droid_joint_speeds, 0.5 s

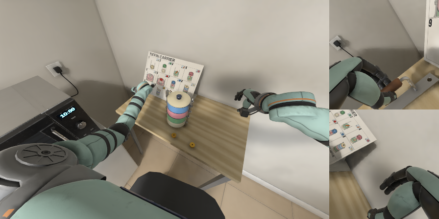R joints 57 62 -48 126 62 -86 88, 495 -154 251, 30 6 -95, 93 20 31, 40, tips 12 13 104, 17 65 105, 3 65 105. L joints 38 16 6 64 -7 -93 107, 593 436 50, 23 19 -95, -20 -95 -24, 11, tips 13 -26 104, 18 -50 105, 4 -50 105. Torso joints 354. Base. Head 20 47. Camera 85 27 593, 61 23 -75, 34 -94 -1

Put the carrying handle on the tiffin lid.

[0.00, 0.00, 0.00, 0.00, 0.00, 0.00, 0.00, 0.51, 0.000, 0.000, 0.000, 0.000, 0.000, 0.000, 0.000, 0.000, 0.000, 0.04, -0.04, 0.07, 0.20, 0.05, -0.18, -0.12, 1.00, 0.000, 0.000, 0.000, 0.000, 0.000, 0.000, 0.000, 0.000, 0.000, 0.000, 0.000, 0.000, 0.000, 0.00, 0.00]
